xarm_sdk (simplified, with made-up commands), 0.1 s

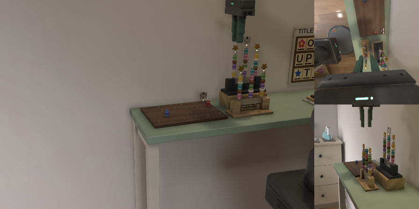R 465 95 1095, 0 0 -100, 100 4 0, 20. Camera -578 575 1262, 93 -19 -33, -21 -98 -1
arm.set_servo_cartesian([464.5, 95.3, 1095.4, 180.0, 0.2, 92.5])
arm.set_gripper_position(156)

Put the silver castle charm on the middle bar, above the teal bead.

arm.set_servo_cartesian([498.6, 119.1, 1081.0, 179.9, 0.7, 107.0])
arm.set_gripper_position(287)
